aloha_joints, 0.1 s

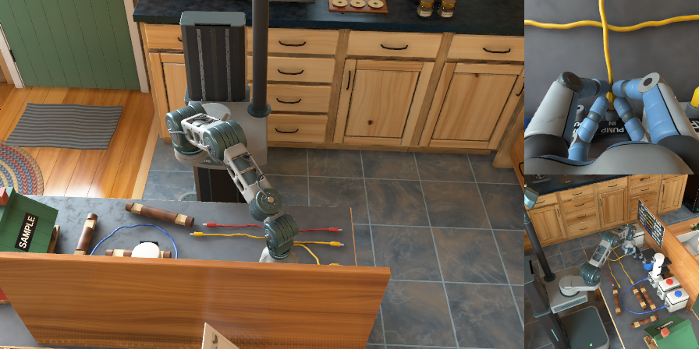R joints 21 -54 56 61 -3 64 -5, 627 226 59, -4 0 -100, 75 66 -3, 16, tips 0 -17 156, 15 0 155, 0 18 155, -18 0 155. Torso joints 591. Base. Camera 1458 170 1401, -68 0 -73, -1 100 1
[0.362, -0.947, 0.976, 1.070, -0.054, 1.123, -0.085, 0.10, 0.000, -0.017, 0.156, 0.015, 0.000, 0.155, 0.000, 0.018, 0.155, -0.018, 0.000, 0.155, 0.591, 0.000, 0.000, 0.000]

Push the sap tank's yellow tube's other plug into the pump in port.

[0.362, -0.946, 0.978, 1.070, -0.054, 1.123, -0.085, 0.22, 0.000, -0.026, 0.157, 0.026, 0.000, 0.157, 0.000, 0.029, 0.157, -0.029, 0.000, 0.157, 0.591, 0.000, 0.000, 0.000]
